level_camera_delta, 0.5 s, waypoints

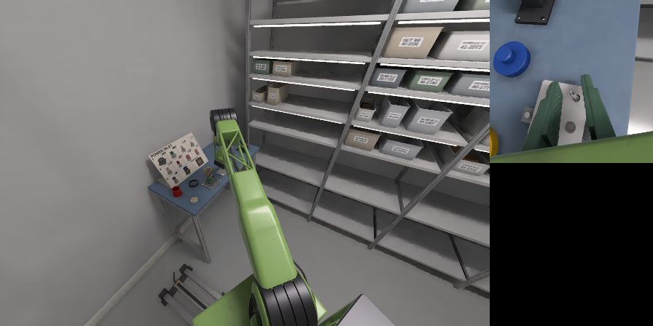R -147 898 1130, 9 69 71, 99 0 -13, 25. Base. Camera 939, 0 61 79, 100 0 0

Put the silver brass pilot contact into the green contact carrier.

R500500500500500500475 B500500500
